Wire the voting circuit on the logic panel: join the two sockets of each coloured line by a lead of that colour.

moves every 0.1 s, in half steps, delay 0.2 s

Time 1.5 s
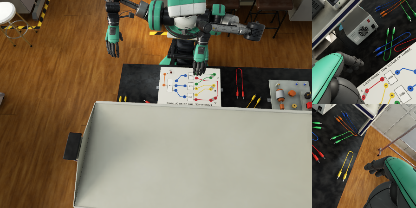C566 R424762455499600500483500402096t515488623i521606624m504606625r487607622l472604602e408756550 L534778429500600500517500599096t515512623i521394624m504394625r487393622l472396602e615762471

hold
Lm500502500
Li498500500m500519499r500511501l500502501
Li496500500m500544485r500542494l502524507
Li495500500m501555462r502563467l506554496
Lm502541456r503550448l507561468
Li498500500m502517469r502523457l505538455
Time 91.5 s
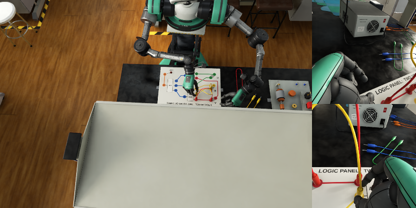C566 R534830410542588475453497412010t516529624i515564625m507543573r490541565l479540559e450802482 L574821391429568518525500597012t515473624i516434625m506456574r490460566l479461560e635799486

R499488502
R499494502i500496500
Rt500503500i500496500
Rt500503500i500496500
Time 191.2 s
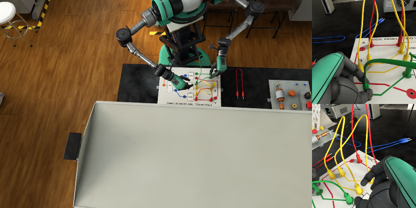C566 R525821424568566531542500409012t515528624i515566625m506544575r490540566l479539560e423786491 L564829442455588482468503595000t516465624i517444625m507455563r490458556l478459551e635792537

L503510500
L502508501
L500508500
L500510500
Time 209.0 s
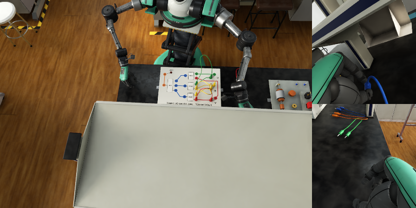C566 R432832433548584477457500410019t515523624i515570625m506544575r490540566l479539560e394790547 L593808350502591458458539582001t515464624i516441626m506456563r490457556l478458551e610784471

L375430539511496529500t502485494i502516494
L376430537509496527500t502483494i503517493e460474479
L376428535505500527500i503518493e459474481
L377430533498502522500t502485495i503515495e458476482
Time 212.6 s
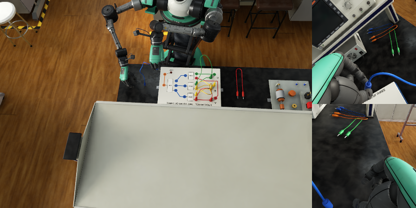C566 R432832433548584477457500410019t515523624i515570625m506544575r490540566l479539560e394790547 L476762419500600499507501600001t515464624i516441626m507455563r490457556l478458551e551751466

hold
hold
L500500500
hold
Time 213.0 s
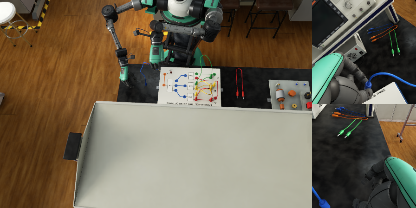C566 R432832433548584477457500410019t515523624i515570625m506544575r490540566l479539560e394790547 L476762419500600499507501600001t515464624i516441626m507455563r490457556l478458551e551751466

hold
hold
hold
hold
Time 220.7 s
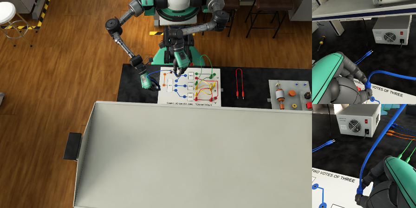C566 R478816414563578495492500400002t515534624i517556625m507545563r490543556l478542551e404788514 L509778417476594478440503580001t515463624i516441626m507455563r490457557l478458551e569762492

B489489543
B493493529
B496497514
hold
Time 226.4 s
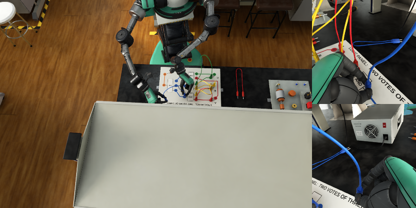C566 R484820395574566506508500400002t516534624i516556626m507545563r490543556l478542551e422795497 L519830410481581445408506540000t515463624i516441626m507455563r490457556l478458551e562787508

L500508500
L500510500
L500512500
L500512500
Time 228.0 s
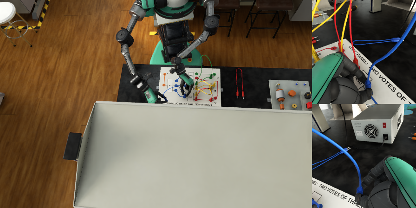C566 R484820395574566506508500400002t516534624i516556626m507545563r490543556l478542551e422795497 L519832410481581445408506540002t516464624i516439626m507455563r490457556l478458551e562788508

L498474499t500499500i501505499m500502511r500503510l501503508
L500478497t500494499i501511497m500502509r500502508l501503507
L500488497503500500500t499493498i501511497m500501504r500501503l501501503
Lt500493498i501508497m500500497r500500497l501499498
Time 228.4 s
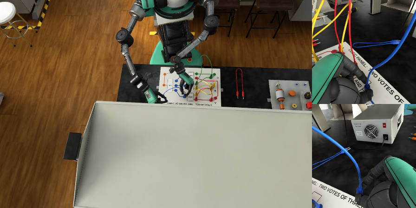C566 R484820395575566506508500400002t516534624i516556626m507545563r490543556l478542551e422795497 L518828409482582445409507540001t516465624i516440626m507457568r490459561l479460555e561787508

L500496500500500500500t500497499i501504499r500500497
L500498503t500499500i500502500m500500497r500500497l500500498
Lt500498500m500499498r500499498l500499498
Li500503499
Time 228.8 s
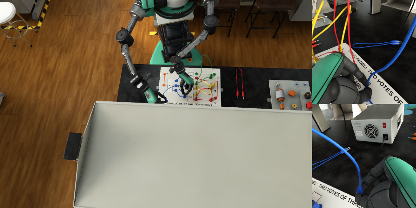C566 R484820395574566506508500400002t516534624i516556626m507545563r490543556l478542551e422795497 L518827409482582446409506540000t515463623i516445625m507457568r490459561l479460555e561786508

L500504500t501496499i501504499
L500508500l500500501e498496499
L499512502t500496499m500500501
L500516503t500495498i501505498
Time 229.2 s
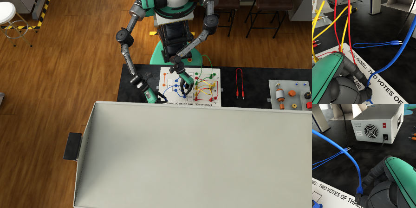C566 R484820395574566506508500400002t516534624i516556626m507545563r490543556l478542551e422795497 L518827409482582446409506540000t516463624i516445625m507456566r490459559l479459553e561786508

L500520500t500494498i501507497m500500499r500499499l500500499
L501522498t499493498m500500498r500499498l500500498
L500524500t499492498i501509497m500500497l500499498
L502528501t499491497i501510497r499499498l500499498
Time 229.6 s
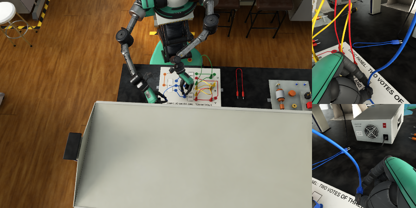C566 R484820395574566506508500400002t516534624i516556626m507545563r490543556l478542551e422795497 L518828409482582445409507540000t517462623i517445625m507456566r490458559l478459553e561786508

L502532501m500499498
L498530499
L498534499t497495499i500506498m499500500l501500500
Lm500501502r500501502l501501501
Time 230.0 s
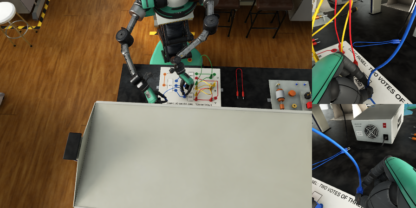C566 R484820395574566506508500400002t516534624i516556626m507545563r490543556l478542551e422795497 L519830409482581445408507540000t518462623i517445625m507455563r490457556l478458551e561787508

R499504494500500500500
Lm500501503r500501502l501501502
hold
L498528499
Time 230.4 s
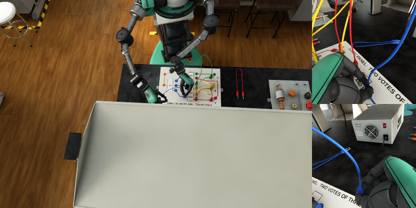C566 R484820396574567506508500400002t516534624i516556626m507545563r490543556l478542551e422795497 L519830409482581444409507540000t519461624i516444625m507456565r490458558l479459552e561787508

L498512499
L497500500t497496499i501506498r500500501l500500501
L497498500t497501499i500501499m500500502r500500502
Lt497507500i499494500m500499504r500502504l500500503
Lt498510501i499491500m500500504r500502504l500500503
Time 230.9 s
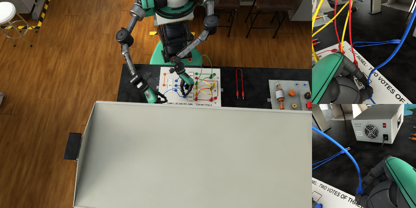C566 R484820395574566506508500400002t516534624i516556626m507545563r490543556l478542551e421795497 L518830409482582445409507540000t518461624i516444625m506456567r490458559l479459554e561787508

Lt499510501i499491500m500499504r500502504l500500503
L500500500t500505501m500500502r500500502
Lt500502500i500498500m500500502r500500502l500500501
Lr500499501l500500501
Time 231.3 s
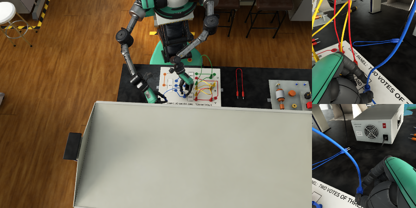C566 R484820395574566506508500400002t516534624i516556626m507545563r490543556l478542551e421795497 L518829410482582446409506540009t515470624i515436625m507456571r490461564l478460557e561787508

R502500501 L502498504r500499501
R505498507499498502500 L506488518m500501501l501501501
R507496513498496506500 L506480535
R510494520497494508500 L493478551500506503500e547486502
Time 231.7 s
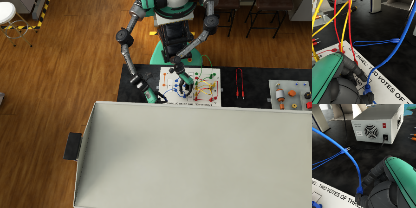C566 R484820395574567506508500400002t516534624i516556626m507545563r490543556l478542551e421795497 L518829410482582446409506540012t515472624i515434625m507456573r490460566l478460558e561787508

R515492527497492510500 L470486563502516507500l500501501e549488503
R518490535496488512500 L442494574503526510500e540496504
R522490540495486516500 L429506587503532512500e539508505
R524488544494486518500 L444510603500536516500e561514513
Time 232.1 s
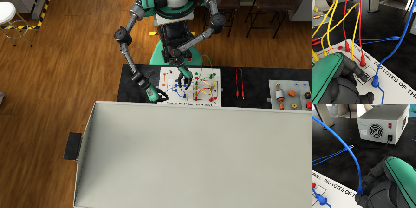C566 R486819400570571508513498401002t516534624i516556626m507545563r490543556l478542551e419794498 L515825421476582447412503546012t515472624i515434625m507457574r490460566l479461559e571784508

R526488548495484519500 L481512615498536516500e591518523
R528484548494484518500 L531514616493532515500e619518540
R527488544495486516500 L571518610491526511500e634516560
R525494540496488515500 L594520597492520504500e634510575
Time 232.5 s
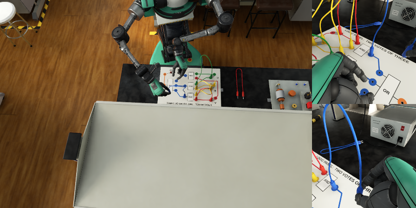C566 R491817409559580512524496403002t516534624i516556626m507545563r490543556l478542551e416791499 L505826443456577454425496567012t515472624i515434625m507457574r490460566l478461560e584787511

R522502533497490513500 L605516583493520499500e628502593
R521514525498492509500 L616508566494522501500e630494620
R520520516498494503500 L621492544495526503500e621484641
R520528510 L613474515495528509500e595476641
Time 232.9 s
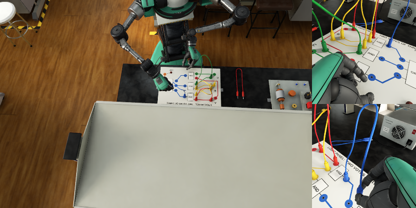C566 R496817417549586513532496405002t516534624i516556626m507545563r490543556l478542551e414789500 L525829462447573457437500577012t515472624i515434625m507457574r490460566l478461560e611789526

R515528507 L593462495496528512500e564472619
R512522504e504500498 L568462485494522511500
R508518503 L546474487497514508500
L522486495
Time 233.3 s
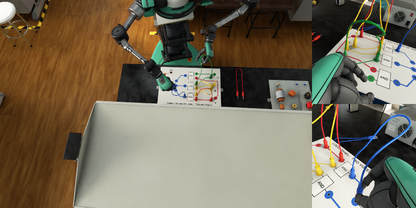C566 R500822419549586514534496406002t516534624i516556626m507545563r490543556l478542551e414790500 L546824466436568465453500588012t515472624i515434625m507457574r490460566l478461560e631785553

L506496499499502502500
L500500500
L500500500500500500500
L500500500
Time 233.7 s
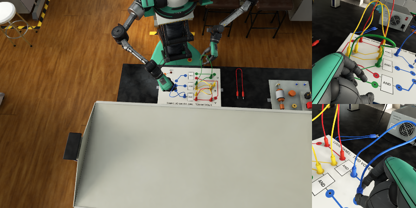C566 R500824419549586514534496406002t516534624i516556626m507545563r490543556l478542551e415790500 L550821464432566467457500590012t515472624i515434625m507457574r490460566l478461560e633783560

hold
hold
R500500500
hold
R503500500
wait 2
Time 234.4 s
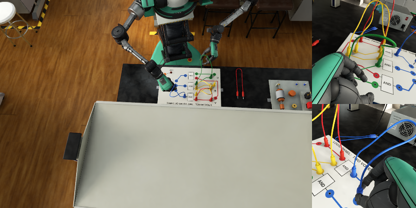C566 R500824419549586514534496406002t516534624i516556626m507545563r490543556l478542551e415790500 L550821464432566468457500590012t515472624i515434625m507457574r490460566l478461560e633783560

hold
R499500502
R499504502i503483493
R500506503
R502508501
R502506501
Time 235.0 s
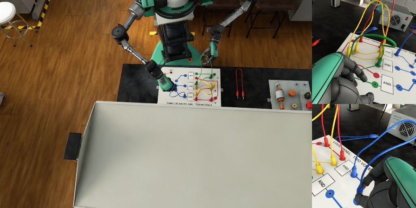C566 R501824419549586514534496406002t516534624i517556626m507545563r490543556l478542551e415790500 L550821464432566468457500590012t515472624i515434625m507457574r490460566l478461560e633783560

R502506501
R500506500
R500506500t504515495
R500506500
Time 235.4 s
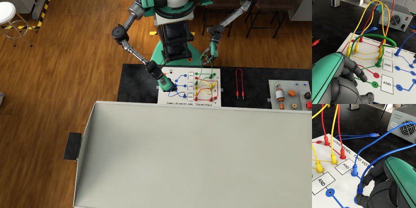C566 R501826419549586514534496406001t514534624i519556626m507545563r490543556l478542551e415791500 L550821464432566468457500590012t515472624i515434625m507457574r490460566l478461560e633783560

R500506503
R499506502
R500508500
R500510500
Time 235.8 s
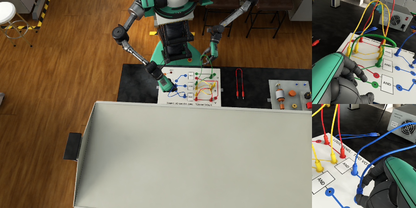C566 R501827419549586513534496406001t515534624i519556626m507545563r490543556l478542551e415791500 L550821464432566468457500590012t515472624i515434625m507457574r490460566l478461560e633783560

R500514500
R500500500500500500500t504515495
R500500500502500501500
hold
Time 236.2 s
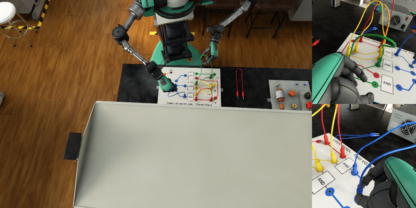C566 R501827419549586513533495406001t515534624i519556626m507545563r490543556l478542551e415792500 L550821465432566467457500590012t515472624i515434625m507457574r490460566l478461560e633783560

hold
hold
hold
hold
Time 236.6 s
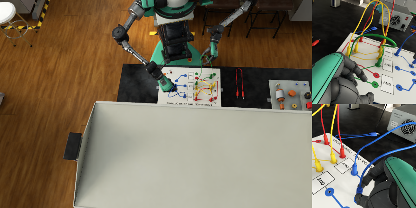C566 R501827419549586514534496406001t516534624i519556626m507545563r490543556l478542551e415792500 L550821464432566468457500590012t515472624i515434625m507457574r490460566l478461560e633783560

Rt505515495
R502498501
R502494501
R500492503
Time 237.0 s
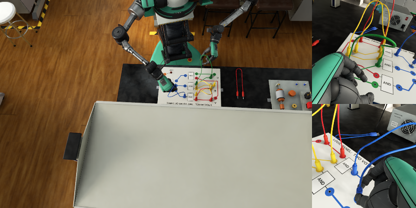C566 R501827419549586514534496406002t516534624i519556626m507545563r490543556l478542551e415792500 L550821464432566468457500590012t515472624i515434625m507457574r490460566l478461560e633783560

R498494503
R498500503
R499504502
R500506500
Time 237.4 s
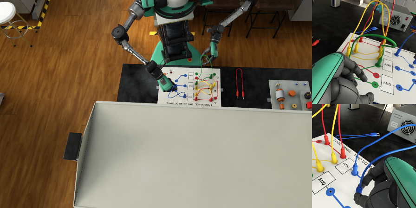C566 R501826419549586514534496406002t518534624i519556626m507545563r490543556l478542551e415791500 L550821464432566468457500590012t515472624i515434625m507457574r490460566l478461560e633783560

R500506500
R500506500
R500508500
R500510500
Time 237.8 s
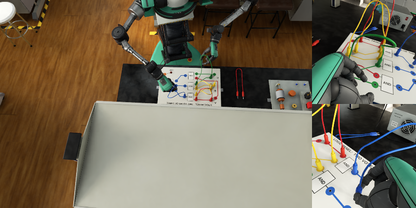C566 R501827419549586514534496406002t519534624i519556626m507545563r490543556l478542551e415792500 L550821464432566468457500590012t515472624i515434625m507457574r490460566l478461560e633783560

R502512501t500516495
R500500500500500500500
hold
hold
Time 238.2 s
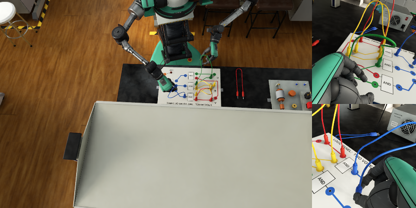C566 R501827419549586513533495406002t519534624i519556626m507545563r490543556l478542551e415792500 L550821465432566467457500590012t515472624i515434625m507457574r490460566l478461560e633783560

hold
hold
hold
hold
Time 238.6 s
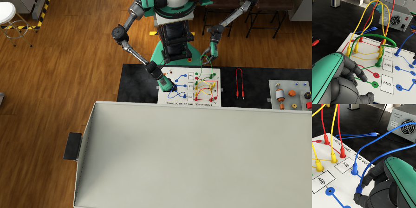C566 R501827419549586513533496406002t518534624i519556626m507545563r490543556l478542551e415792500 L550821464432566468457500590012t515472624i515434625m507457574r490460566l478461560e633783560

R502498501500500503500
R502494501
R500494500
R498496496
hold
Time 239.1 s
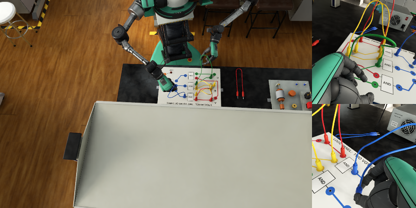C566 R501827420548587514533496406002t518534624i519556626m507545563r490543556l478542551e415792500 L550821464432566468457500590012t515472624i515434625m507457574r490460566l478461560e633783560

R498502499
R500506500
R500508500
R500506500
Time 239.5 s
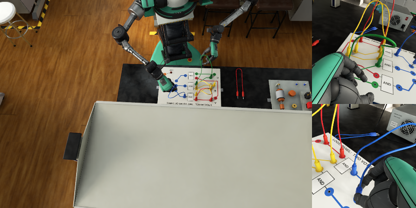C566 R501827419548587514533496406002t518534624i519556626m507545563r490543556l478542551e415792500 L550821464432566468457500590012t515472624i515434625m507457574r490460566l478461560e633783560

R499506502
R500504503
R500506500
R500508500
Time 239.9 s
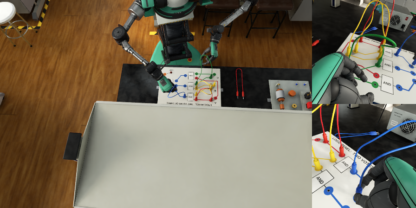C566 R500828419548587514533496406002t518534624i519556626m507545563r490543556l478542551e415792500 L550821464432566468457500590012t515472624i515434625m507457574r490460566l478461560e633783560

R500508500
hold
hold
hold
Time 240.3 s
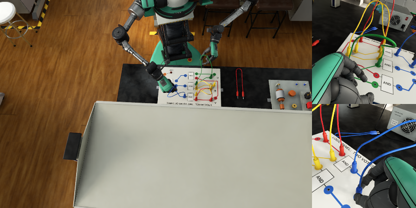C566 R500829419548587513533496406002t518534624i519556626m507545563r490543556l478542551e415793500 L550821464432566468457500590012t515472624i515434625m507457574r490460566l478461560e633783560

hold
R500504500
R500506500t502517494i501482492
R500508500
R500508500
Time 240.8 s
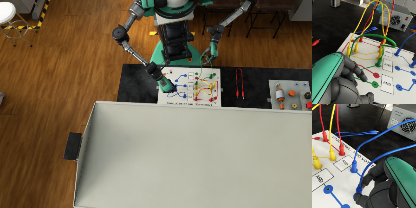C566 R500830419548587513533496406002t518534624i519556626m507545563r490543556l478542551e415793500 L550821464432566468457500590012t515472624i515434625m507457574r490460566l478461560e633783560

R499510502
R499512502
hold
R500510500
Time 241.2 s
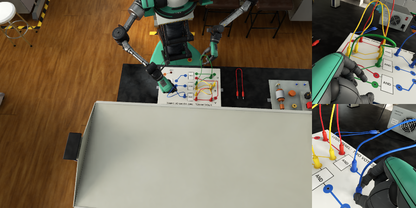C566 R500831419548587513533496406002t518534624i519556626m507545563r490543556l478542551e415793500 L550821465432566467457500590012t515472624i515434625m507457574r490460566l478461560e633783560

hold
hold
R502504501t501513496i500485494
R502498501t500504499i499495498
R502496501t500499500i500501500
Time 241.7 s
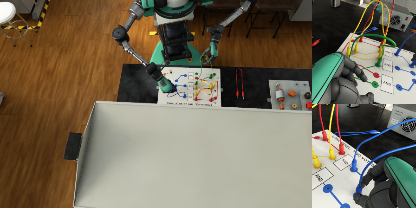C566 R500831419548587513533496406002t518534624i520556626m507545563r490543556l478542551e415793500 L550821465432566467457500590012t515472624i515434625m507457574r490460566l478461560e633783560

R502494501t500499500
R503484502t501498500i501502500
R505474504t497502500i497498499m500498512r500497510l501497509
R503476505t498507499i498493498m500498511r500497509l501497508
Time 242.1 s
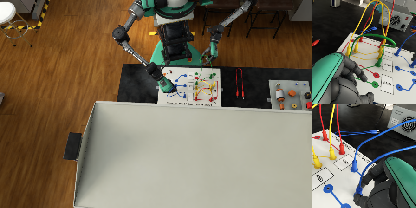C566 R500830419548587514533496406005t518532624i519558626m507545563r490543556l478542551e415793500 L550821464432566468457500590012t515472624i515434625m507457574r490460566l478461560e633783560

R502486504t498511497i499489496m500500505r500499504l501499504
Rt500510497m500500497r500500497l501501498
Rt500505498i500494498m500500497r500500497
Rt500502500i500498500m500500497r500500497l500500498
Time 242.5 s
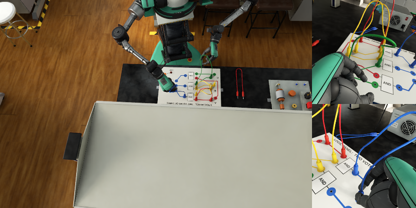C566 R501826420548587513533496406000t516536624i517554625m507543572r490540564l479539558e415792500 L550821464432566467457500590012t515472624i515434625m507457574r490460566l478461560e633783560

Rm500500497r500501498l500501498
R500500500i500497499m500501498
R500502500t500504499i500496499r500501499
R500508500i501496499
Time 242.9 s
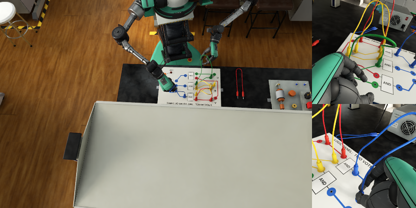C566 R501826420548587513533496406000t515536624i516554625m507544568r490540560l479540554e415792500 L550821464432566468457500590012t515472624i515434625m507457574r490460566l478461560e633783560

R500512500
R499516502i501495499
R499520502t500506498i501494498m500500499
R497524500t500507498i501493497m500500498r500501498l500500499
